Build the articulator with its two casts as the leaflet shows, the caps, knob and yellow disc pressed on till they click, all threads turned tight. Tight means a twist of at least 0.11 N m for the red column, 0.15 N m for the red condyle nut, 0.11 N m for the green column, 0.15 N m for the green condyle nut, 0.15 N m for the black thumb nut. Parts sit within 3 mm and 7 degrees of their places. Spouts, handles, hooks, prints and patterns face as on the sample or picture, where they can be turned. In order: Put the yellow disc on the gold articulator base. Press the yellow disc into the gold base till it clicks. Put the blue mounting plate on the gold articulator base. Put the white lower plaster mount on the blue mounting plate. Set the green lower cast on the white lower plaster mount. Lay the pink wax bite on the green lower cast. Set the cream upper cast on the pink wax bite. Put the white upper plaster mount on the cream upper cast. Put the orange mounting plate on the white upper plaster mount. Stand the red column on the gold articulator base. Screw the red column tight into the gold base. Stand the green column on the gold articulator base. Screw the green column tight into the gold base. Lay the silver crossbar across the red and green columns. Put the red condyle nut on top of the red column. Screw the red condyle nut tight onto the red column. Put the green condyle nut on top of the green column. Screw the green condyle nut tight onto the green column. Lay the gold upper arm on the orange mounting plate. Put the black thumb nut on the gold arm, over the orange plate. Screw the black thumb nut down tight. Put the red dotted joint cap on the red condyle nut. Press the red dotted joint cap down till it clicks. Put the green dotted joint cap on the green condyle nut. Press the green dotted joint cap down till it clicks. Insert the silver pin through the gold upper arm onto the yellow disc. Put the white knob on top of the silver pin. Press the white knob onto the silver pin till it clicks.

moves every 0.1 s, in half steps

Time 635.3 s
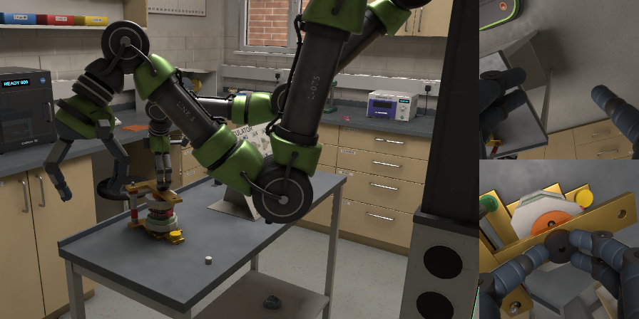C517 R445608541505598482528482406018t500482644i512518646m488517645e534543522 L438565416500600500415500447060t500539645i512462646m488462647e518566423

R513514500502624499500
R513514498502634499500
R514514498501638497500
R514514496501638497500
R514514496502638495500
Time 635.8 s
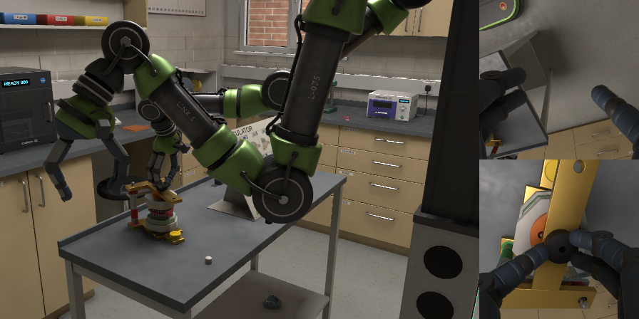C517 R446608540487598485438480424018t500483644i512518646m488517645e528537523 L438565416500600500415500447060t500539645i512462646m488462647e518566423

R512514497502638495500
R511514495500638496500
R511514495500638496500
R508514494500638496500
R508514494498638496500
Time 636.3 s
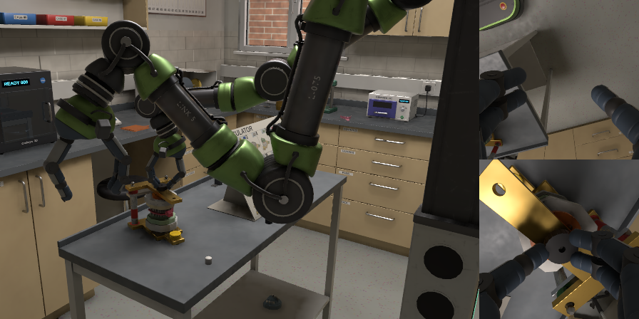C517 R446608540481598503403480512018t500482644i512518646m488517645e523531526 L438565416500600500415500447060t500539645i512462646m488462647e518566423

R506514495498638496500
R506514495496636497500
R505514496496620495500
R505514497496596495500
R506514499496560497500
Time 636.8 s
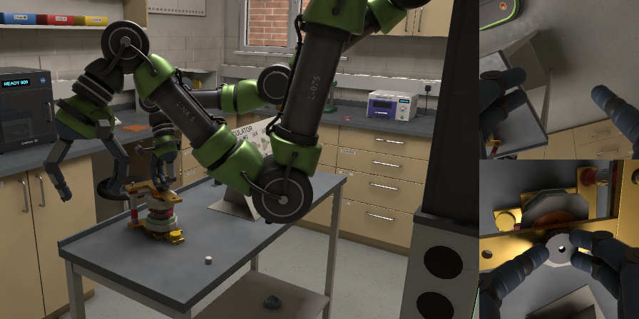C517 R446608539489598516445481581018t500482644i512518646m488517645e525534528 L438565416500600500415500447060t500539645i512462646m488462647e518566423

R507514501496530497500
hold
hold
hold
R507514501497512499500
R507514501497524499500
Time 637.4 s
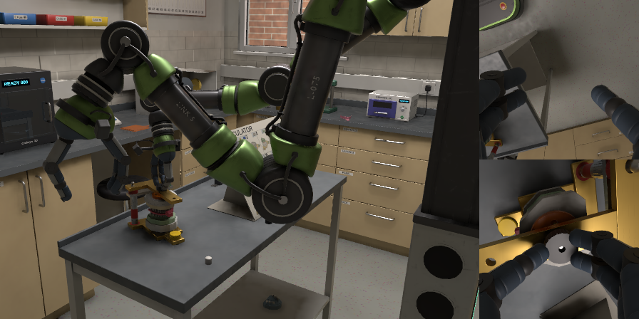C517 R446608539491598516453481586018t500482644i512518646m488517645e526535528 L438565416500600500415500447060t500539645i512462646m488462647e518566423

R507514501497538499500
R507514501496548497500
R505514502496554497500
R505514502496556497500
R505514502497556499500
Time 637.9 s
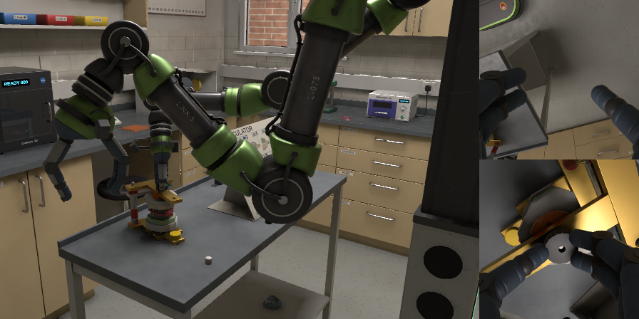C517 R446608539496598518483481597018t500482644i512518646m488517645e529537528 L438565416500600500415500447060t500539645i512462646m488462647e518566423

R505514502497558499500
R505514502497558499500
R505514502497558499500
R505514502497558499500
R506514504497558499500
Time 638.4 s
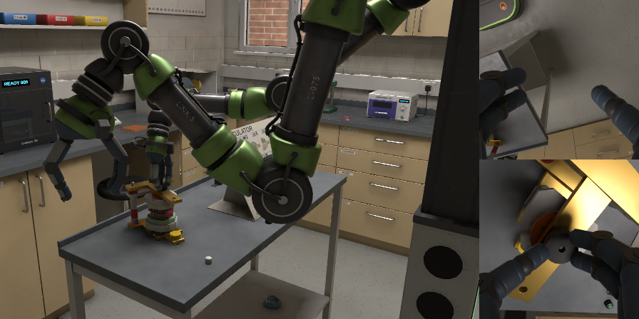C517 R445608539503598519519481596018t500482644i512518646m488517645e531540528 L438565416500600500415500447060t500539645i512462646m488462647e518566423

R506514504496558500500
R506514504496558500500
R506514504496558502500
R508514503498556501500
R508514503498546501500
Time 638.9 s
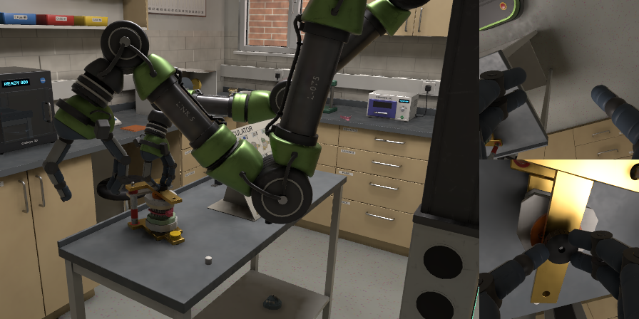C517 R445608539510598515556482581018t500482644i512517645m488518645e534543527 L438565416500600500415500447060t500539645i512462646m488462647e518566423

R508514503497534499500
R503500501500488500500
hold
hold
hold
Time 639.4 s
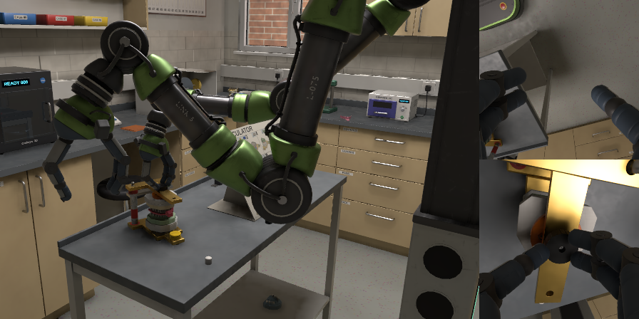C517 R445608539511598515561481577018t500483644i512517646m488518645e534543527 L438565416500600500415500447060t500539645i512462646m488462647e518566423

hold
R504502503498512501500
R504502503498522501500
R503502501498520501500
R503502501
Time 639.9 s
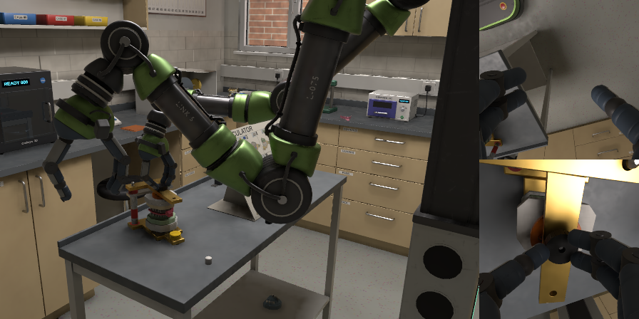C517 R445608539512598514567481572018t500483644i512516646m488518645e534543527 L438565416500600500415500447060t500539645i512462646m488462647e518566423

hold
Ri500479491m500476490
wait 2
R504500500t500514494i500489496m500487496
Rt500499500i500499500m500499500
R504498503t500498500i500501500m500502500
Rt500498500i500503500m500503500
R503498501t500497500i500504500m500504500
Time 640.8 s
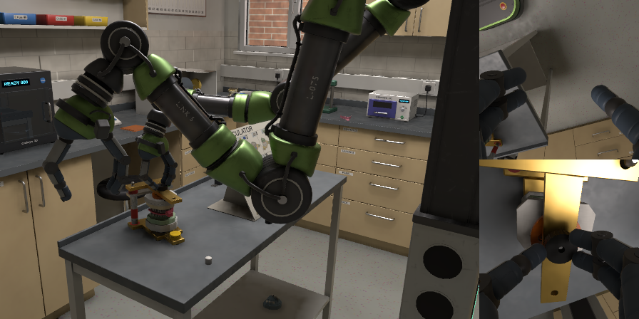C517 R445608539512598514568482571022t500480644i512518646m488520646e535544527 L438565416500600500415500447060t500539645i512462646m488462647e518566423

Rt500492500i500511500m500509500
R503494501t500484501i500517501m500517501
R504490500t500487501i500513501m500513501
R505476502t500492501
R512466503499502503500m500502500
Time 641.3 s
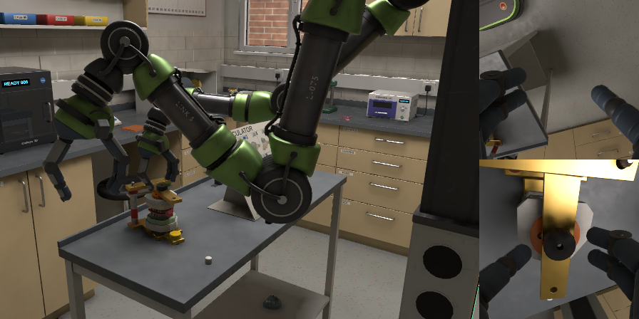C517 R445606539512598513568482571052t500465645i512534647m488535647e535544527 L438565416500600500415500447060t500539645i512462646m488462647e518566423

R542458513496504506500
R579462527492508511500
R615474541491512513500
R638490552493514514500
R646504557494516512500
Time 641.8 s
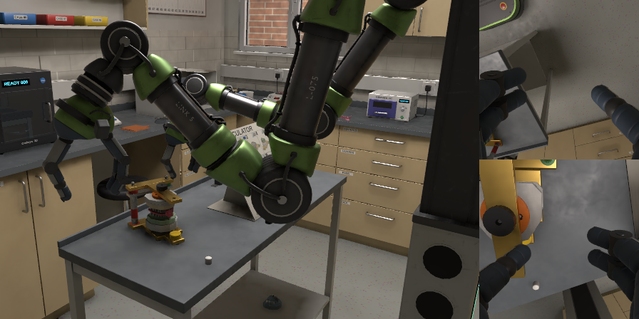C517 R463600546504600508574491566053t500465645i512534647m488534647e553556527 L438565416500600500415500447060t500539645i512462646m488462647e518566423

R648514560498516510500
R646520561499518507500
R643524563501518506500
R640526566500516504500
R637530570500514504500
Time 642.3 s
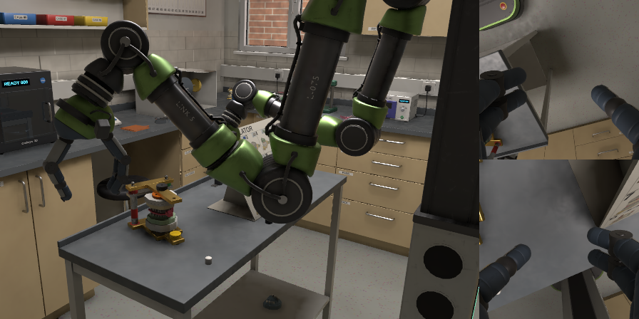C517 R493605560499600507582497557053t500465645i512534647m488534647e579566523 L438565416500600500415500447060t500539645i512462646m488462647e518566423

R634534576497514504500
R629540580496516502500
R623542586496516500500
R618546590495518498500
R615546594496520497500
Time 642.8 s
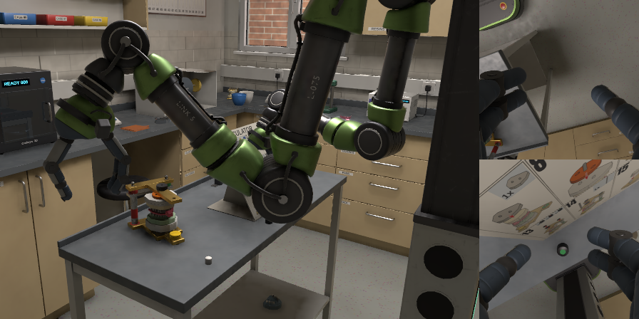C517 R520614578498600503588500547053t500465645i512534647m488534647e592567519 L438565416500600500415500447060t500539645i512462646m488462647e518566423

R615550594496522497500
R613550594497522499500
R613552594499522498500
R612552595499522498500
R610552596498524496500
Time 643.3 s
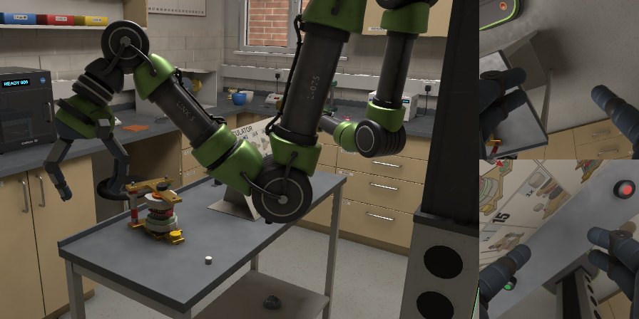C517 R544625598499600501595501531053t500465645i512534647m488534647e593567522 L438565416500600500415500447060t500539645i512462646m488462647e518566423

R600550590498522496500
R590546577500520496500
R567536557501514497500
R545524538502510499500
R525512519
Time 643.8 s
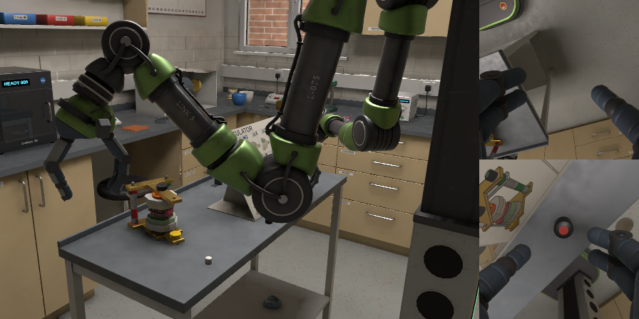C517 R559633612500600500598500520053t500465645i512534647m488534647e593566531 L438565416500600500415500447060t500539645i512462646m488462647e518566423

R511504508
hold
R502500499
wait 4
R501498497
hold
hold
R499504498499500498500t500505500i500495500m500495500
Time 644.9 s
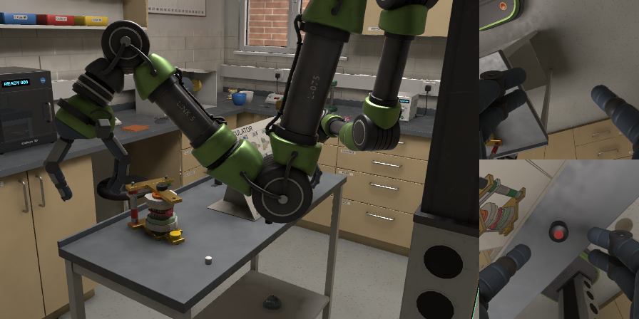C517 R560634613500600501598499520053t500465645i512534647m488534647e593566532 L438565416500600500415500447060t500539645i512462646m488462647e518566423

R498512496
R496526497t500505500i500495500m500495500
R496536497499500498500t500505500i500494500m500495500
R497540499t500505500i500494500m500495500
R499538498t500505500i500494500m500495500
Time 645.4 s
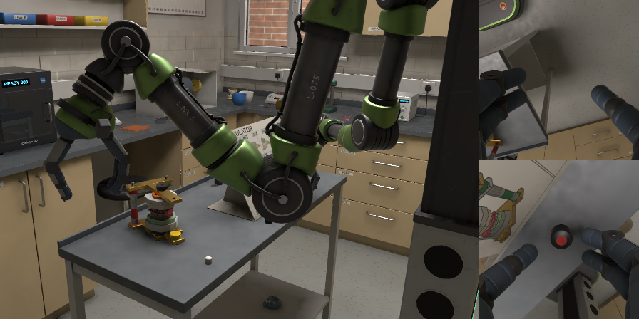C517 R559639612502600500598498520038t500472645i512526647m488528647e592566533 L438565416500600500415500447060t500539645i512462646m488462647e518566423

R502530499t500505500i500494500m500495500
R502520499t500505500i500494500m500495500
R502510499t500505500i500494500m500495500
Rt500505500i500494500m500495500
Rt500505500i500494500m500495500
